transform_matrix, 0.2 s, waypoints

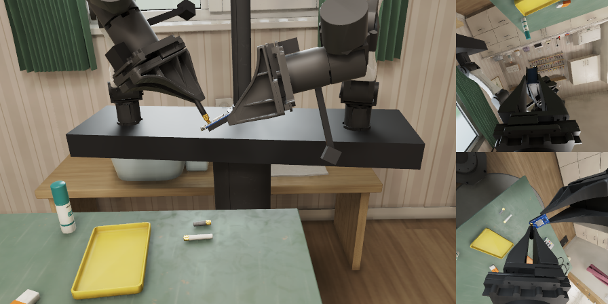R 440 -8 246, 10 51 -85, 48 73 49, 7. L 455 54 214, 9 -97 -23, 98 5 18, 24. Camera 1003 135 410, -90 -16 -41, -16 99 -4
right matrix: -0.872 0.478 0.104 0.440 0.459 0.728 0.510 -0.008 0.168 0.492 -0.854 0.246; gripper: 0.007
left matrix: 0.160 0.983 0.088 0.455 0.244 0.047 -0.969 0.054 -0.957 0.176 -0.232 0.214; gripper: 0.024

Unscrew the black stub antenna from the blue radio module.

right matrix: -0.924 -0.363 0.120 0.437 -0.261 0.828 0.496 -0.015 -0.279 0.427 -0.860 0.244; gripper: 0.000
left matrix: 0.160 0.983 0.088 0.453 0.244 0.047 -0.969 0.054 -0.957 0.176 -0.232 0.216; gripper: 0.023
